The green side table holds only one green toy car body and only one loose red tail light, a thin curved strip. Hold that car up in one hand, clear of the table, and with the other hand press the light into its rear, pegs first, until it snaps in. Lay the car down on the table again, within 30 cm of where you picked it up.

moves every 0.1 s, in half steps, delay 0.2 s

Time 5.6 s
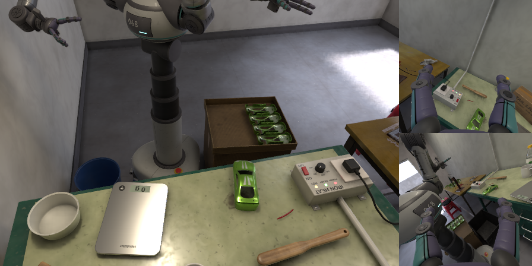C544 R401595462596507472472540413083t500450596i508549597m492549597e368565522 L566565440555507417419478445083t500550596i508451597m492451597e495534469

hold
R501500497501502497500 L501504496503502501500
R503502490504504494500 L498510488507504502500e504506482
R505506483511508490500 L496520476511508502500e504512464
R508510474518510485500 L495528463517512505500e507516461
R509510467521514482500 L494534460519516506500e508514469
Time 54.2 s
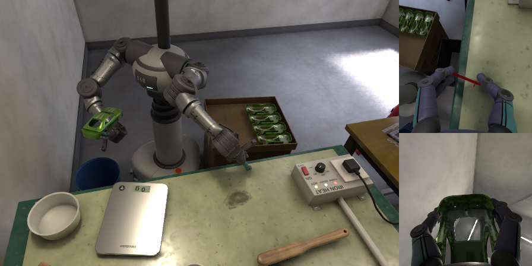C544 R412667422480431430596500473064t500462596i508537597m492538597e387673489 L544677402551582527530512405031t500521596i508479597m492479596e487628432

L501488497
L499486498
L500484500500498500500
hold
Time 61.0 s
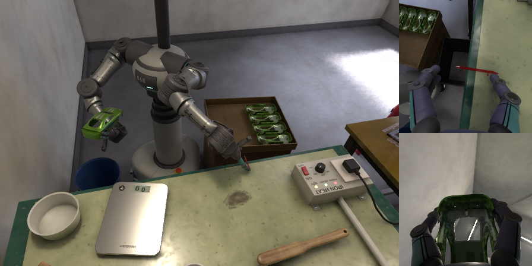C544 R412667422480431430596500473064t500462596i508537597m492538597e387673489 L541676405551582527531512406069t500541596i508460597m492460597e482628433

L507500502
L507500502
L507500502
L505500502
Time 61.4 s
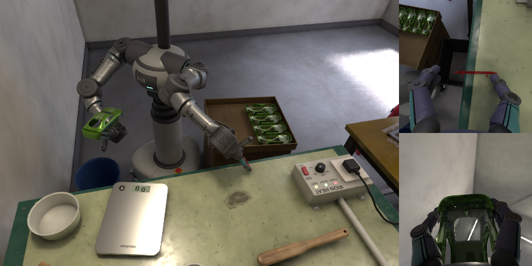C544 R412667422480431430596500473064t500462596i508537597m492538597e387673489 L542676405551582527531512406069t500541596i508460597m492460597e483628433

hold
hold
Lt500499500
hold
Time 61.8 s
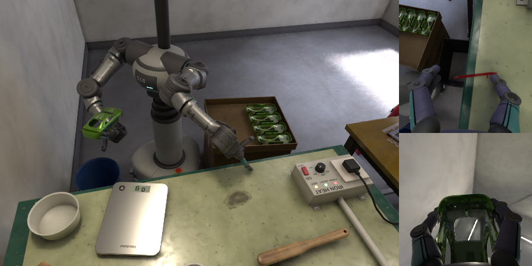C544 R412667422480431430596500473064t500462596i508537597m492538597e387673489 L543676406551582527531512406069t500541596i508460597m492460597e483628433

hold
L499494498
L497488497
L495482498
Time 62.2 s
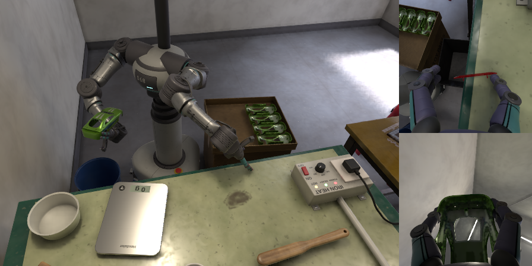C544 R412667422480431430596500473064t500462596i508537597m492538597e388673489 L543676405551582527531512406069t500540596i508460597m492460597e484628433

L496478499
L497484499
hold
hold
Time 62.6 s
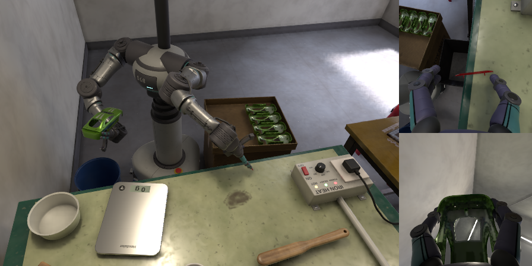C544 R412667422480431430596500473064t500462596i508537597m492538597e387673489 L542672405551582527531512406069t500540596i508460597m492460597e483626434

L501500502
hold
L500496500t500499500i500501500m500502500
L503484501500502500500t500495500i500505500m500505500
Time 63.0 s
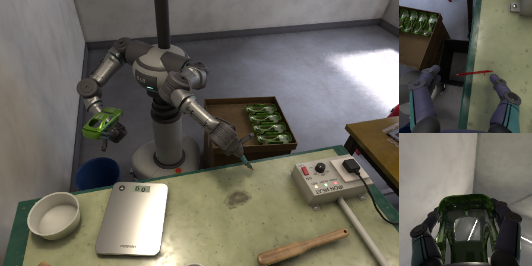C544 R412667422480431430596500473064t500462596i508537597m492538597e387673489 L542672405551582527531512406069t500540596i508460597m492460597e483626434

L510474503497504497500t500492500i500508500m500509500
L530478506494512489500t500490500i500510500m500511500
L552490509491522482500t500492500i500511500m500511500
L564498511488526479500t500494500i500512500m500511500
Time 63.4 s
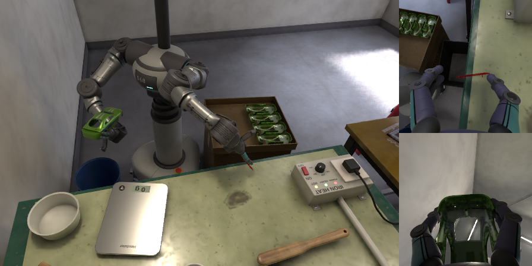C544 R412667422480431430596500473064t500462596i508537597m492538597e387673489 L545669405555580523527509404054t500533596i508467597m492468597e483624435

L564500513486526479500t500495500i500512500m500512500
L559502511486528479500t500494500i500512500m500512500
L554502508484528480500t500493500i500512500m500512500
L545502507481528483500t500492500i500506500m500505500
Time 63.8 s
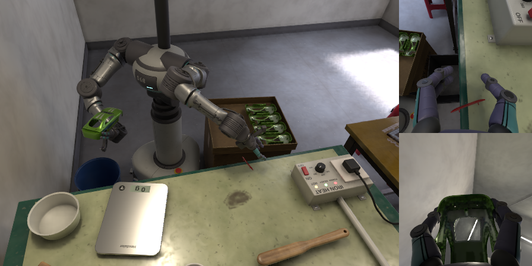C544 R412667422480431430596500473064t500462596i508537597m492538597e387673489 L559669407569572503508497400033t500526596i508481597m492482597e485622435

L537502504479528484500t500491500i500506500m500505500
L530502502478528487500t500489500
L523502500478528487500t500496499i500505499m500504499
L517500500477528489500t500499500i500501500m500501500
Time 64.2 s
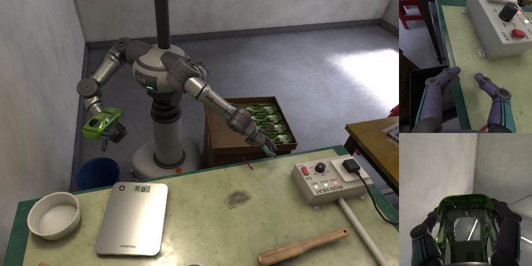C544 R412667422480431430596500473064t500462596i508537597m492538597e387673489 L567669408575563479487483402015t500515596i508489597m492489597e492614438

L510500499476528492500t500498500
L502502499475528494500t500496499i500502499m500502499
L496502501475528496500t500490496i500507497m500507497
L490502501476528498500t500498500i500499500m500500501e562484535
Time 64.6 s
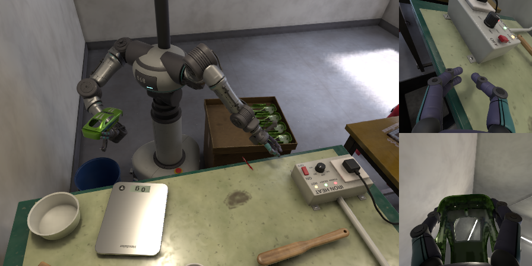C544 R412667422480431430596500473064t500462596i508537597m492538597e387673489 L569669407571552453466468412010t500512596i508491597m492490597e506606445

L485502501477528500500t500501501m500498501e551492529
L480502503475528502500e542498521
L476502504476530504500e535502515
L472504506477530506500e529506509
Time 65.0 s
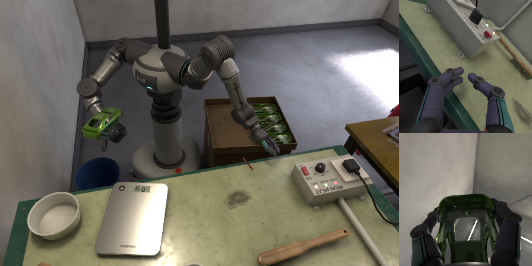C544 R412667422480431430596500473064t500462596i508537597m492538597e387673489 L566670407559542431449453428007t500510595i508491597m492491597e517603452

L467504510477528508500e525508504
L464504513478528510500e522510501
L460502514480530509500e518512496
L457504516481530511500e512514492
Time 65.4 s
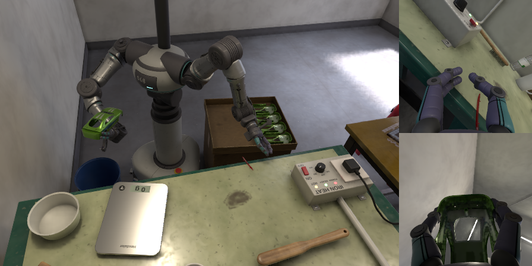C544 R412667422480431430596500473064t500462596i508537597m492538597e387673489 L559671409540532414439439449008t500510596i508490597m492491597e523605453

L453504517481530513500e510518488
L452504519482530515500e512520485
L452504519482530515500e519522489
L455506518483528512500
